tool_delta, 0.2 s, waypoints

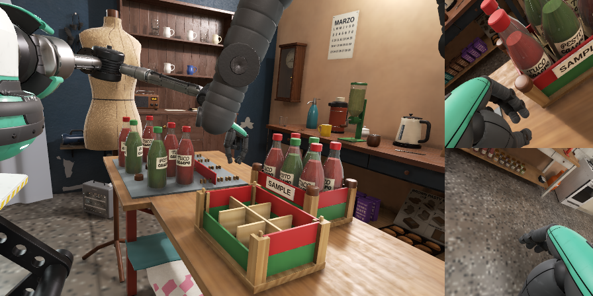R 57 8 120, -1 100 1, 100 1 -4, 96, tips 15 -12 123, 21 106 124, 4 106 125, -13 107 122, -28 104 102. L 52 224 898, -3 100 -4, -88 -5 -48, 13, tips 15 -33 125, 24 -61 126, 6 -61 125, -10 -41 66, -22 -39 59. Base. Camera 368, 1 21 98, 100 -6 0

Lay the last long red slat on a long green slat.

R500500500t500500500i500500500m500500500r500500500 L442496505498499500499t500500500i500500500m500500500r500500499l500500500 B500500500
